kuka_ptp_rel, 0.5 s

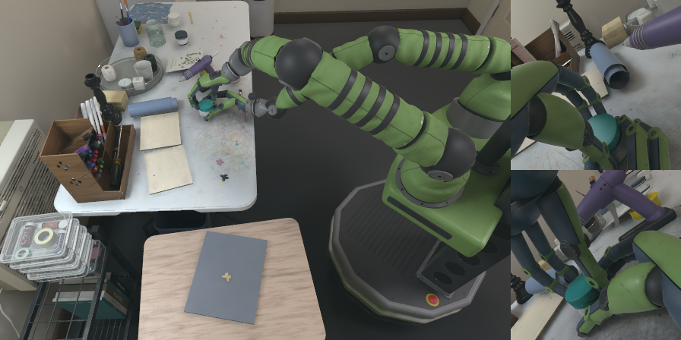R joints -41 90 -9 56 31 -38 45, 773 374 755, 46 83 -33, 89 -45 10, 47, tips 15 20 148, 24 80 146, 7 83 146. L joints 19 52 28 87 72 -68 -65, 780 362 780, 14 18 -97, -58 -78 -23, 49, tips 13 -12 148, 27 -75 144, 5 -75 145. Torso joints 349. Camera 45 892 1569, 42 -44 -80, -73 -68 -1

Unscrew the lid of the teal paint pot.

R: PTP_REL {A1 -0.01, A2 0.02, A3 0.00, A4 -0.05, A5 0.01, A6 0.03, A7 -0.02}
R: GRIP(31.3)
L: PTP_REL {A1 -2.45, A2 2.67, A3 -0.50, A4 -5.06, A5 4.28, A6 -6.63, A7 2.60}
L: GRIP(33.6)
L: SET_thumb({thumb_x -1.5, thumb_y -1.5, thumb_z -0.5})
L: SET_index({index_x -0.3, index_y -1.7, index_z 0.2})
L: SET_middle({middle_x -0.4, middle_y -1.7, middle_z -0.3})
